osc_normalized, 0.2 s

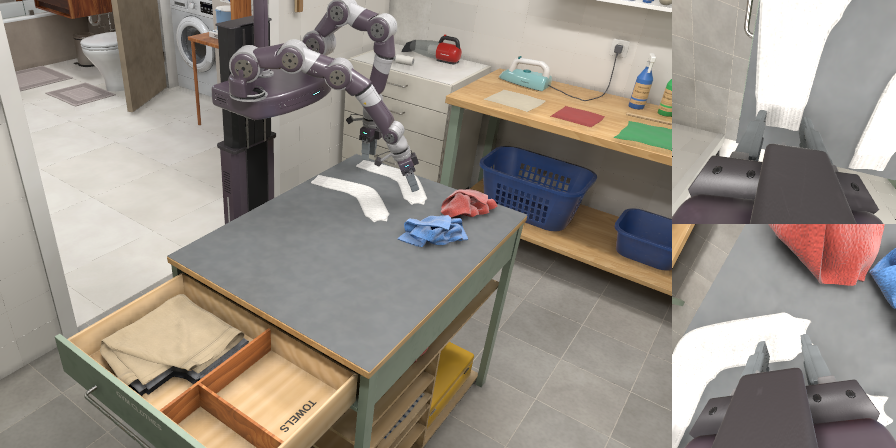R 568 131 900, 30 29 -91, 69 -72 0, 47. L 295 237 896, 0 0 -100, 14 -99 0, 49. Base. Camera 1505 -1593 1911, -51 68 -52, 79 62 4

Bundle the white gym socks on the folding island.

[0.019, 0.024, -0.032, -0.001, -0.010, 0.015, 0.00, -0.008, 0.008, -0.018, 0.000, 0.000, 0.000, -0.04, 0.000, 0.000, 0.000]
